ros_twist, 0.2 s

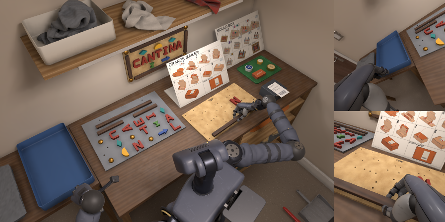R 219 -605 30, 7 42 -90, 98 -20 -1, 7, tips 15 31 124, 15 62 125, 7 45 63, -10 42 56, -22 42 51. L 360 300 253, 0 0 -100, -100 0 0, 96, tips 15 12 123, 21 -106 124, 4 -106 125, -13 -107 122, -28 -104 102. Base. Camera -139 368 1246, 45 -46 -76, -74 -67 -3

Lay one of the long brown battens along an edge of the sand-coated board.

right_twist: {linear: {x: 0.001, y: 0.003, z: 0.001}, angular: {x: 0.00, y: 0.00, z: 0.00}}
right_gripper: {position: 0.000}
right_thumb: {thumb_x: -0.013, thumb_y: -0.107, thumb_z: 0.039}
right_index: {index_x: -0.018, index_y: 0.102, index_z: 0.048}
right_middle: {middle_x: 0.000, middle_y: 0.000, middle_z: 0.000}
right_ring: {ring_x: 0.000, ring_y: 0.000, ring_z: 0.000}
right_little: {little_x: 0.000, little_y: 0.000, little_z: 0.000}
left_twist: {linear: {x: 0.000, y: 0.000, z: 0.000}, angular: {x: 0.00, y: 0.00, z: 0.00}}
left_gripper: {position: 0.096}
left_thumb: {thumb_x: 0.000, thumb_y: 0.000, thumb_z: 0.000}
left_index: {index_x: 0.000, index_y: 0.000, index_z: 0.000}
left_middle: {middle_x: 0.000, middle_y: 0.000, middle_z: 0.000}
left_ring: {ring_x: 0.000, ring_y: 0.000, ring_z: 0.000}
left_little: {little_x: 0.000, little_y: 0.000, little_z: 0.000}
cmd_vel: {linear: {x: 0.000, y: 0.000}, angular: {z: 0.00}}
